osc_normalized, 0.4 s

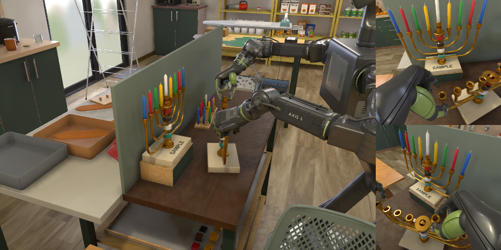R 499 -3 1080, -2 50 -87, 100 0 -2, 6, tips 14 32 125, 16 61 126, 7 45 62, -10 43 56, -22 42 51. L 502 201 1041, -4 -50 -86, -100 7 0, 25, tips 15 -18 124, 15 -73 125, 6 -43 73, -10 -40 65, -21 -39 59. Base. Camera 570 1166 1542, 6 -89 -45, -100 -6 0

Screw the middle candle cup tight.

[0.001, 0.071, -0.022, 0.000, 0.000, 0.000, 1.00, 0.000, 0.000, 0.000, 0.000, 0.000, 0.000, 0.000, 0.000, 0.000, 0.000, 0.000, 0.000, 0.000, 0.000, 0.000, -0.002, 0.000, 0.001, 0.000, 0.000, 0.000, 0.43, 0.006, -0.009, -0.001, 0.000, 0.000, 0.000, 0.000, 0.000, 0.000, 0.000, 0.000, 0.000, 0.000, 0.000, 0.000, 0.000, 0.000, 0.000]
